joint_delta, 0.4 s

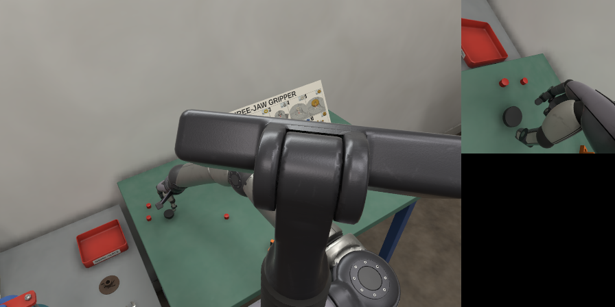R joints 104 -3 19 53 -39 -17 23, 677 -21 915, 0 0 -100, 97 23 0, 30, tips 13 10 104, 13 69 105, 5 36 63, -8 34 55. Torso joints 834. Base. Camera -73 125 1721, 68 -35 -64, -50 -87 -5

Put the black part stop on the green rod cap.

R477501520480495499470499t500500500i500500500m500500499r500500500 B500500500
